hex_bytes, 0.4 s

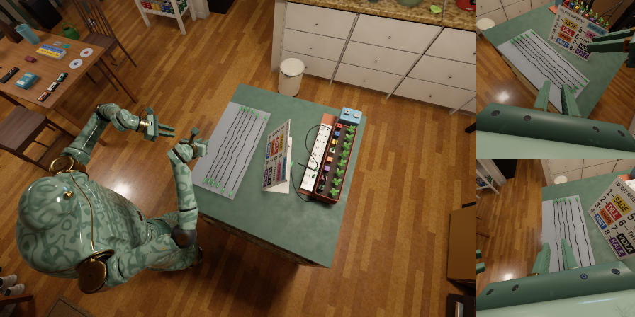R -232 856 489, 22 71 67, 95 0 -31, 22. L -384 853 544, 69 71 13, 18 0 -98, 22. Base. Camera 2093, -8 90 42, 100 9 0

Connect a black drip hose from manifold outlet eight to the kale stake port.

800800800800800800CC8800800800800800800CCC804AB1648
